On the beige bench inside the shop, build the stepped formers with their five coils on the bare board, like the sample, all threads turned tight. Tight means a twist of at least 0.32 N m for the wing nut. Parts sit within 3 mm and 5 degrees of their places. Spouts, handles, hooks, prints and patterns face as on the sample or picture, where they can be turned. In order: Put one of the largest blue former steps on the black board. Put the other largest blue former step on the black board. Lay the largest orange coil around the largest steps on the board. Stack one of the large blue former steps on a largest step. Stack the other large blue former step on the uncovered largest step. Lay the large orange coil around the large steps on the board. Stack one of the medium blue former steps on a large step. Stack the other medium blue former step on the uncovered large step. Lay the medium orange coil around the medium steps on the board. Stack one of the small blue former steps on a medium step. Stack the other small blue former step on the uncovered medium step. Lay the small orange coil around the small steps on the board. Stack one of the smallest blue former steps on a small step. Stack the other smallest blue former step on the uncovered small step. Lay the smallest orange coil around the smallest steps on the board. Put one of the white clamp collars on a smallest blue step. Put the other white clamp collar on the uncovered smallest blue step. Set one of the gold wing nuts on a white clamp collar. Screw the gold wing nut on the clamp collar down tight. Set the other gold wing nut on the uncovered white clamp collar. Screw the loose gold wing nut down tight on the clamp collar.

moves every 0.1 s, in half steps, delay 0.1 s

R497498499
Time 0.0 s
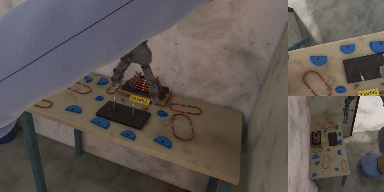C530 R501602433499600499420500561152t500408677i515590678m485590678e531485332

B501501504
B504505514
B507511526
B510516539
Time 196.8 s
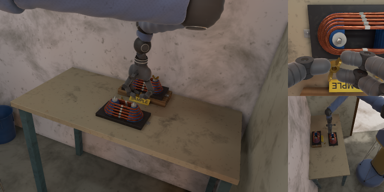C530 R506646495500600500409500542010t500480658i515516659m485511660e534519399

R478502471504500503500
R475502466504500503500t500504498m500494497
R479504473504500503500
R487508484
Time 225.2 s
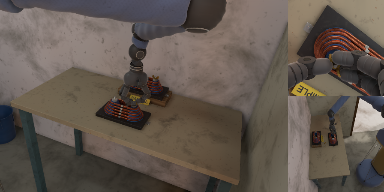C530 R501652487501600500402501481004t500483659i515503657m485516662e534519395

R500500500498492501500t500509495i500498499m500487494
R500498500498480501500t500500499i500499500m500499500
R498498501500476500500t500498500i500501500m500501500
R498496501500474500500t500497500i500503500m500503500
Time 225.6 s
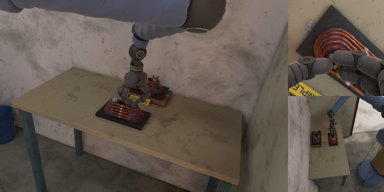C530 R502652487500600500404500472004t500483659i515504658m485516662e534519395

R498496501500472500500t500496500i500504500m500505500
R498492501500472500500t500493500i500513500m500507499
R496480502500484500500t500487500i500524501m500512499
R493468508500498500500t500491500m500509498
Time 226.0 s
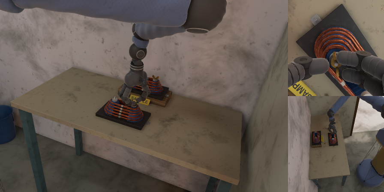C530 R502651488500600500412500453014t500478658i515510658m485520662e534519395

R480472535500516500500t500495501i500511502m500505499
R468484569500534500500t500499500
R458500599498556501500e483526604
R453516616498572501500t500501500e474532622
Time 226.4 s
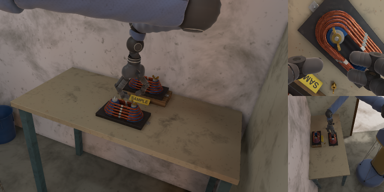C530 R497647499500600500405500468037t500469659i515529660m485529661e533521402

R451532617500576500500e468534623
R454542606502572499500e463544610
R465546580502560499500e467542583
R474552550502546499500e473536560
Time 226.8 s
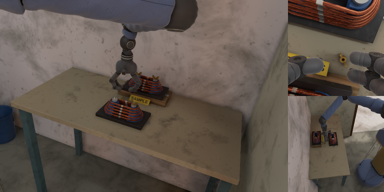C530 R487655524500600499403500523036t500470659i515529660m485529661e526529428

R486544525502526499500
R495530507502510499500
R497514499
hold
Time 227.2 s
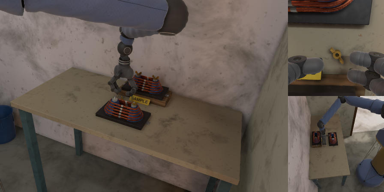C530 R485664529500600499408500540036t500470659i515529660m485529661e522534437

hold
hold
R499514498500502500500
R501530497500504500500
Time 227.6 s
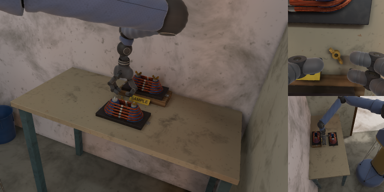C530 R485665529500600500408500540036t500470659i515529660m485529661e522535437

R501536497
R499534498
R499528498
R499520498
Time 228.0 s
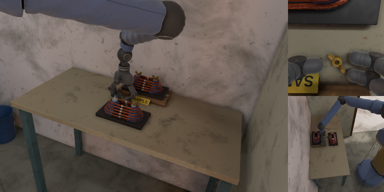C530 R485673529500600499409500541036t500470659i515529660m485529661e520538439

R496510497
hold
hold
Rt500504500i500495500m500495500
hold
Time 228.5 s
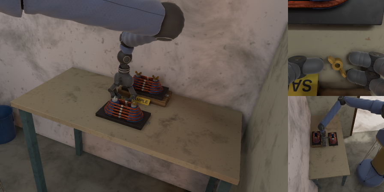C530 R485675529500600500409500541035t500470659i515528660m485528660e520539439

Rt500504500m500495500
Rt500503500i500496500m500495500
Ri500496500m500496500
Rt500503501i500496501m500496501
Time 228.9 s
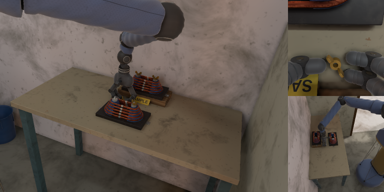C530 R485675529500600500409500541026t500474658i515523659m485523660e520540439

Rt500503501i500496501m500496501
Rt500504500i500496500m500496500
Rt500504500i500495500m500495500
Rt500499500i500495500m500501500
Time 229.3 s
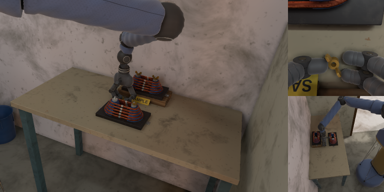C530 R485675529500600500409500541018t500477659i515518660m485518660e520540439

Ri500496500m500502500
Ri500496500
Ri500496501
Ri500496501
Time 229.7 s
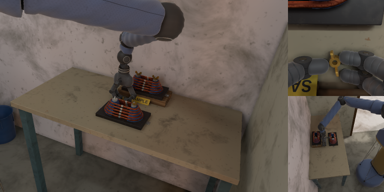C530 R485675529500600500409500541015t500478658i515514659m485517659e520540439

Ri500496501
Ri500499501
Rt500503500i500500499m500499500
Rt500506499i500499499m500498499
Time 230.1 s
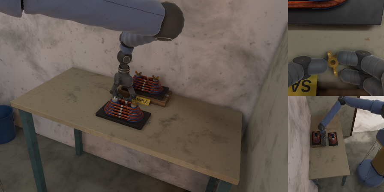C530 R485675529500600500409500541015t500477658i515510660m485518660e520540439

Rt500507498i500498499m500497499
Rt500505498i500496498m500497499
R498488496t500504499i500496499
R496468493m500498499
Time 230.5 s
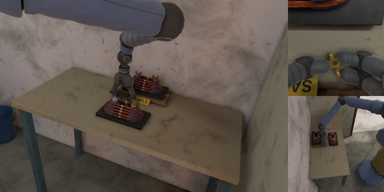C530 R485675529500600500409500541011t500480657i515511659m485516659e520540439

R490440481502488499500i500494498m500498500
R483414455502468499500
R476402433500456500500e528450447
R470404423498450501500t500504499i500493497m500497499
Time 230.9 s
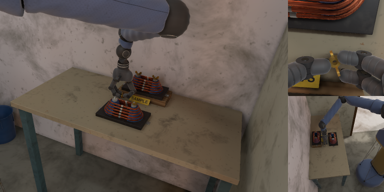C530 R484667526500600501406500535010t500481658i515511660m485516659e524534433

R471420425497452499500
R474440434497462499500
R481466451498476501500
R489492470
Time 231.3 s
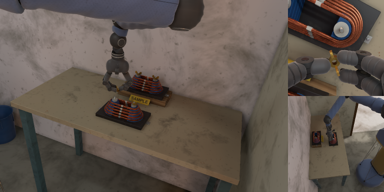C530 R478647509501600501400501497010t500481659i515511661m485515659e529525421

R493504486498498501500
R494502494
hold
hold
